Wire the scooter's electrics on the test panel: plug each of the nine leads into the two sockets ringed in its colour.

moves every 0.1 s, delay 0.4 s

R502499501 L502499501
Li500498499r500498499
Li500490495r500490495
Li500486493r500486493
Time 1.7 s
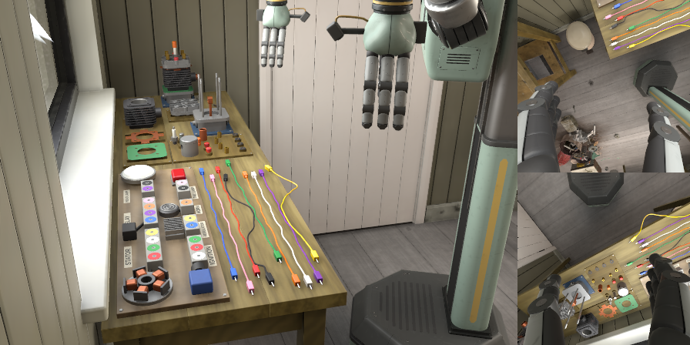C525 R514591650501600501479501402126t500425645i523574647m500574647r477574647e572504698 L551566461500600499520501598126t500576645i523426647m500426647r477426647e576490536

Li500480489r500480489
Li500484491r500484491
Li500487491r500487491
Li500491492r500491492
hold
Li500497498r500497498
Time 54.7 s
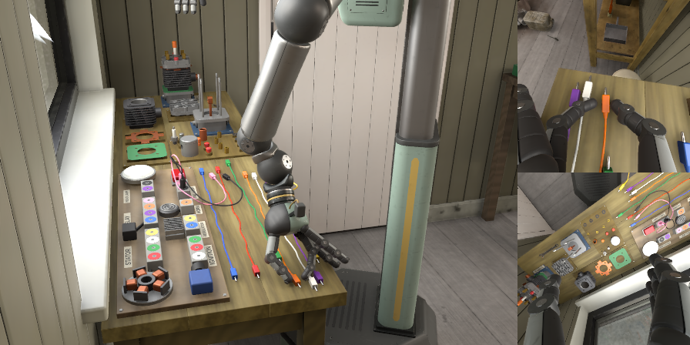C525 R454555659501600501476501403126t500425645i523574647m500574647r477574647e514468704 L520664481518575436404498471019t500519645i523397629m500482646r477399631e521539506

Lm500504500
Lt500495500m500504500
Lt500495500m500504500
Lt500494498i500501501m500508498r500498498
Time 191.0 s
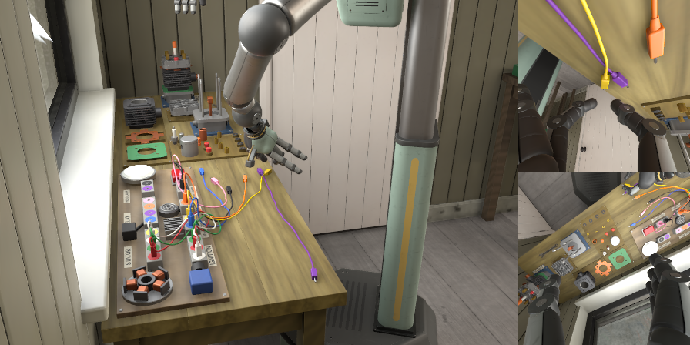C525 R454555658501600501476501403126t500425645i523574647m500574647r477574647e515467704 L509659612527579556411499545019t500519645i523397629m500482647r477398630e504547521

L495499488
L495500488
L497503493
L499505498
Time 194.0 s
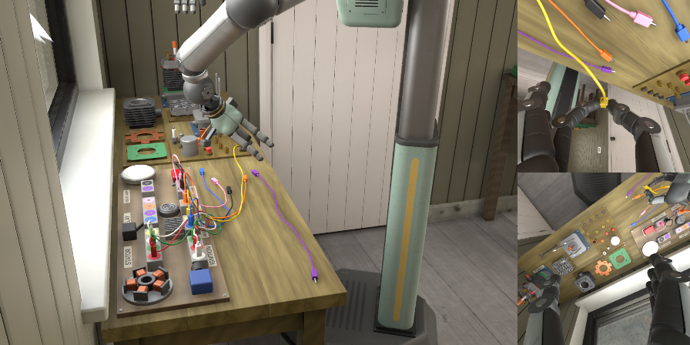C525 R454555658501600501476501403126t500425645i523574647m500574647r477574647e515467704 L487637595544579543432498573005t500512644i523418644m500489646r477411640e499534520

L471490463485500519500t500477488m500534479
L473491462485500519500t500476487m500536477r500501500
L476493460485500520500
L480495459484500520500r500504502
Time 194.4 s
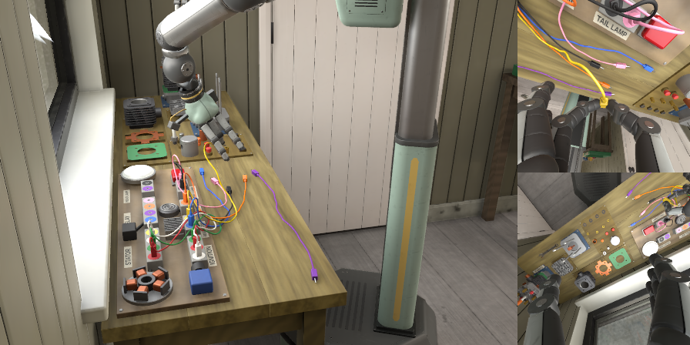C525 R454555658501600501476501403126t500425645i523574647m500574647r477574647e515467704 L471631581530593522443499582005t500512644i523422645m500489646r477415642e496526522

L483496458484500520500r500504502
L485498457485500520500
L487499455485500521500r500504502
L488500454485500520500
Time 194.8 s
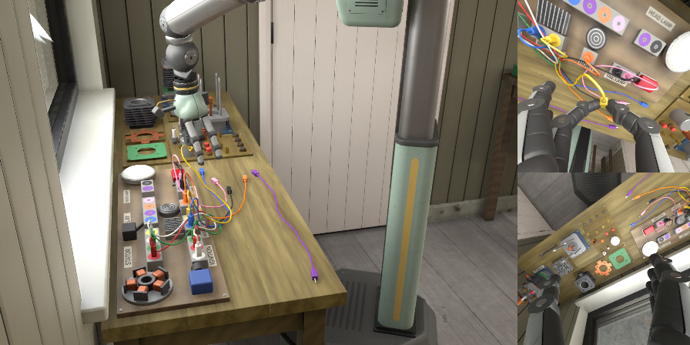C525 R454555658501600501476501403126t500425645i523574647m500574647r477574647e515467704 L458628563502600500443501582005t500512644i523423646m500489646r477416642e501521517

L488501453485500519500
L487502452486500519500
L487506453487500518500r500502501
L489517459488500516500
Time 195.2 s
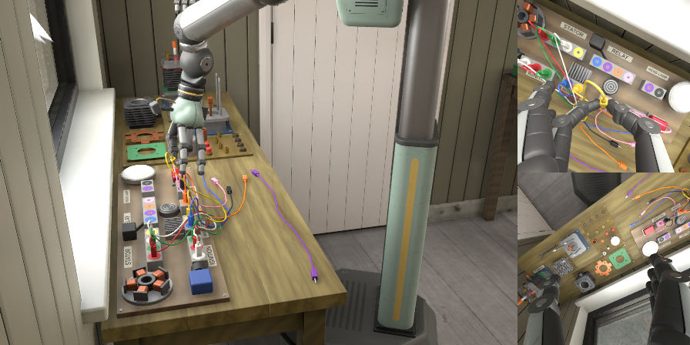C525 R454555658501600501476501403126t500425645i523574647m500574647r477574647e515467704 L451628544472594479443502582005t500512644i523423646m500489646r477419644e509521510

L493529469490500514500
L497535482492501510500
L499534494495501507500
L500528501e484518512
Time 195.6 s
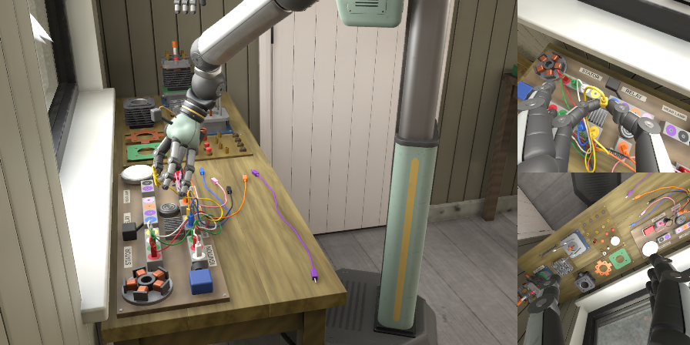C525 R454555658501600501476501403126t500425645i523574647m500574647r477574647e515467704 L444630523450578461442503582005t500512644i523423646m500489646r477421645e519523504

L502520502
L503510501t500478488m500533480
L502503500t500483492i500502500m500525487r500502500
Lt500489496i500502501m500517493r500502501
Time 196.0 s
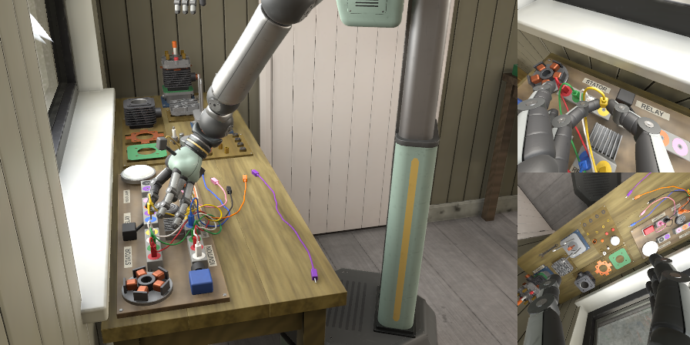C525 R454555658501600501476501403126t500425645i523574647m500574647r477574647e515467704 L442644516441566454442504582005t500512644i523423646m500489646r477422645e515529507

Li500501500
Li500499500m500517492
L499499501501500497500t500488495m500518492
L498499501502500495500i500498499r500499499
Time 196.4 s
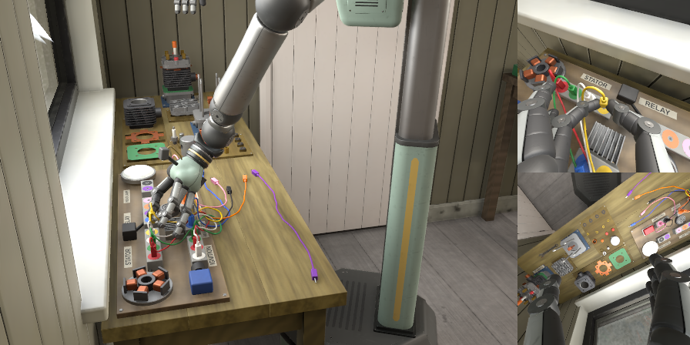C525 R454555658500600501476501403126t500425645i523574647m500574647r477574647e515467704 L442648516440566455442504582005t500512644i523424646m500489646r477423646e513533509

L500500500502500496500
L501502500
L502503500
L501504501
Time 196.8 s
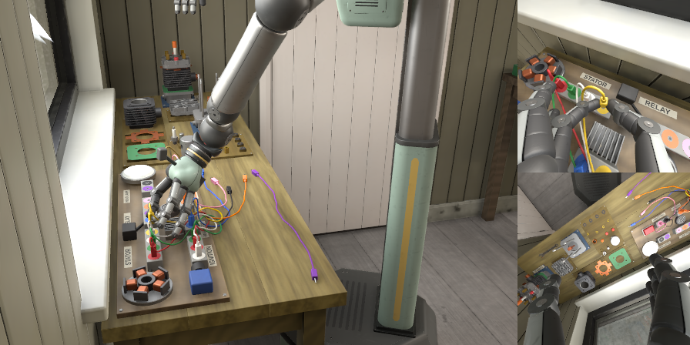C525 R454555658501600501476501403126t500425645i523574647m500574647r477574647e515467704 L442649516442568455442505582006t500512645i523424646m500488646r477423646e513533509

L501504501
L501504501
hold
L502501500
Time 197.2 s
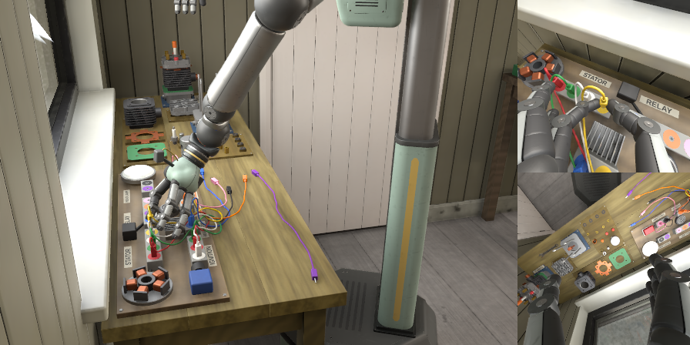C525 R454555658501600501476501403126t500425645i523574647m500574647r477574647e515467704 L442650516444570456443505582006t500512645i523423645m500488646r477423645e512533510

Lt500485493m500522489
L501500500t500483492m500526487
Lt500479489m500531482
L501502500t500477488m500534479
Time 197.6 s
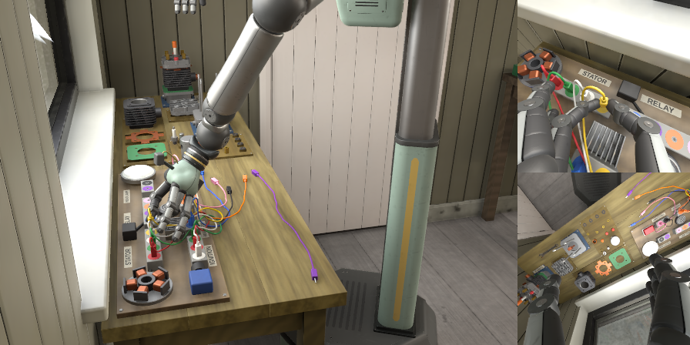C525 R454555658501600501476501403126t500425645i523574647m500574647r477574647e515467704 L442651516444570456443505582006t500512645i523423645m500488646r477422645e511534510

L501505500t500475486m500537476
L501507501
L501508500
L501508500
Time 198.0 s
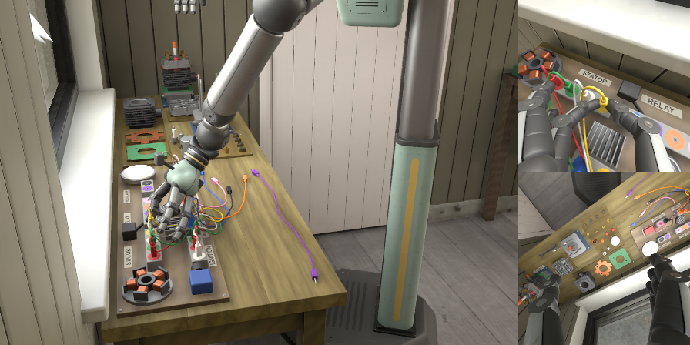C525 R454555658501600501476501403126t500425645i523574647m500574647r477574647e515467704 L442652516444570456443505582005t500511644i523423645m500489646r477422645e511534511

L501509500
L501511500
L501512499
L501511499
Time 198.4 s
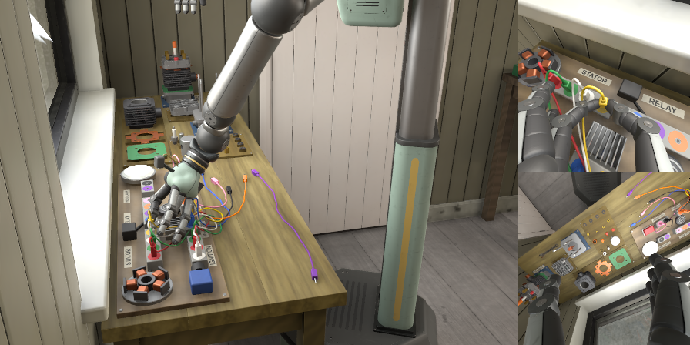C525 R455555658500600501476501403126t500425645i523574647m500574647r477574647e515467704 L441653516443570456442505582005t500511644i523423645m500488646r477422645e510535512

hold
hold
L502503500
L502498501
